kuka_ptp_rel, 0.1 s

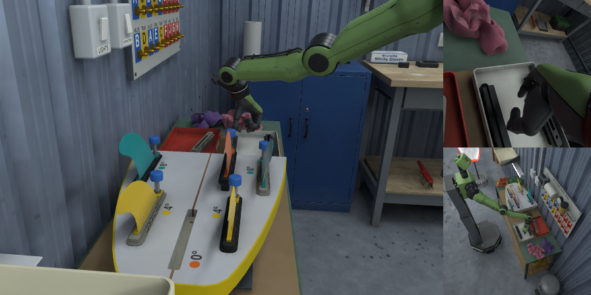R joints 47 31 29 -94 114, 500 -519 57, 14 18 -97, -76 -61 -22, 12, tips 18 27 106, 18 66 108, 6 44 74, -10 40 66. Torso joints 778. Base. Camera 508 710 485, 5 -93 -36, -100 -6 1

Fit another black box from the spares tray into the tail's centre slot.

PTP_REL {A1 0.33, A2 -0.14, A3 -1.14, A4 -2.56, A5 6.22}
GRIP(12.8)
